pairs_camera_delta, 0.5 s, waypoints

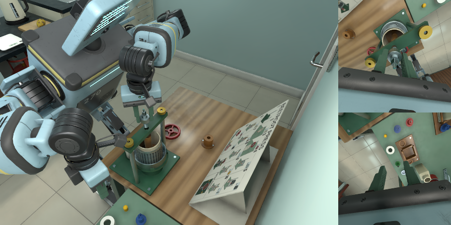R -179 188 590, 3 73 69, 67 49 -55, 42. L -78 16 745, 2 72 70, -98 14 -11, 31. Base. Camera 1578, -3 -72 -69

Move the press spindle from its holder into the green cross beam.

R: position x=+0 y=+1 z=+0 rotation rx=+0.3 ry=+0.0 rz=+0.0 grip=-1 | L: position x=+1 y=+5 z=+6 rotation rx=+0.1 ry=+4.0 rz=+3.8 grip=-30 | base forward=+0 left=+0 turn_left=+0.0
